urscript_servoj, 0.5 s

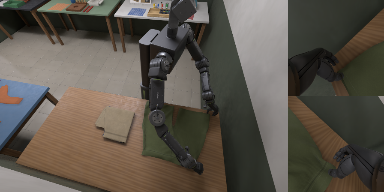R joints 29 57 -43 51 99 -37 -46, 512 -524 43, -3 -1 -100, 97 22 -3, 32, tips 13 17 104, 18 62 105, 3 62 105, -11 63 103, -23 64 92. L joints 44 4 -79 73 10 -68 85, 512 -76 43, -2 -12 -99, -99 -11 3, 31, tips 13 -18 105, 18 -61 105, 3 -62 105, -11 -62 102, -23 -64 92. Torso joints 842. Base. Camera 302 -768 1045, -31 48 -82, 87 49 -4
servoj([0.5106, 0.9954, -0.7502, 0.8837, 1.7347, -0.6432, -0.8070]) # right
rq_move(154) # right
set_thumb([0.013, 0.017, 0.104]) # right
set_index([0.018, 0.062, 0.105]) # right
set_middle([0.003, 0.062, 0.105]) # right
set_ring([-0.011, 0.063, 0.103]) # right
set_little([-0.023, 0.064, 0.092]) # right
servoj([0.7608, 0.0721, -1.3814, 1.2655, 0.1666, -1.1936, 1.4909]) # left
rq_move(156) # left
set_thumb([0.013, -0.018, 0.105]) # left
set_index([0.018, -0.061, 0.105]) # left
set_middle([0.003, -0.062, 0.105]) # left
set_ring([-0.011, -0.062, 0.102]) # left
set_little([-0.023, -0.064, 0.092]) # left
set_torso([0.842])
set_base([0.000, 0.000, 0.0000])

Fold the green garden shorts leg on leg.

servoj([0.5199, 0.9681, -0.7454, 0.8431, 1.7390, -0.6456, -0.8378]) # right
rq_move(149) # right
set_middle([0.003, 0.063, 0.105]) # right
set_little([-0.024, 0.064, 0.092]) # right
servoj([0.7530, 0.0327, -1.3872, 1.2103, 0.1514, -1.1743, 1.4991]) # left
rq_move(146) # left
set_thumb([0.013, -0.016, 0.105]) # left
set_index([0.018, -0.062, 0.105]) # left
set_middle([0.003, -0.063, 0.105]) # left
set_ring([-0.011, -0.063, 0.102]) # left
set_little([-0.023, -0.065, 0.092]) # left
set_base([0.000, 0.000, 0.0004])
